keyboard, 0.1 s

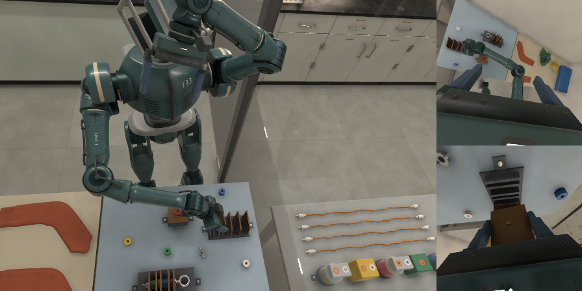R 143 1055 369, 55 83 7, -22 6 97, 75. L -53 499 470, -20 83 -52, -93 -33 -18, 110. Base. Camera 1153, 10 83 55, 99 -12 0

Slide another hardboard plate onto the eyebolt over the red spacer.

R> a5 r8 w6 k5 q7 l2 x10
